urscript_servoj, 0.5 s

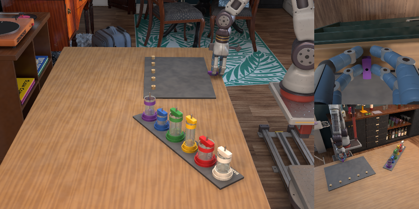R joints 18 12 137 1 28 -107, 654 -112 19, 6 -1 -100, 4 100 -1, 11, tips 18 -13 147, 18 14 147, -18 14 146, -18 -14 146. Torso joints 344. Base. Camera 943 1577 772, -1 -88 -48, -100 0 1
servoj([0.3158, 0.2046, 2.3956, 0.0155, 0.4850, -1.8639])
rq_move(233)
set_thumb([0.018, -0.013, 0.147])
set_index([0.018, 0.014, 0.147])
set_middle([-0.018, 0.014, 0.146])
set_ring([-0.018, -0.014, 0.146])
set_torso([0.344])
set_base([0.000, 0.000, 0.0000])

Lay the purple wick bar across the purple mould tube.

servoj([0.3047, 0.1697, 2.3775, 0.0128, 0.5378, -1.8501])
rq_move(235)
set_thumb([0.018, -0.013, 0.146])
set_middle([-0.018, 0.003, 0.141])
set_ring([-0.018, -0.002, 0.141])
